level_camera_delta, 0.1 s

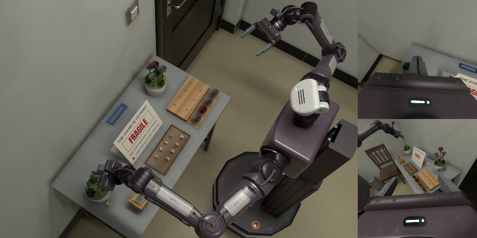R 367 1423 1014, -79 38 -48, -47 13 87, 110. L -285 1527 444, -74 64 21, 27 0 96, 4. Base. Camera 2565, 3 91 41, 100 -3 0

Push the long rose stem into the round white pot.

R500500500500500500500 L489523490500500501497 B500500500
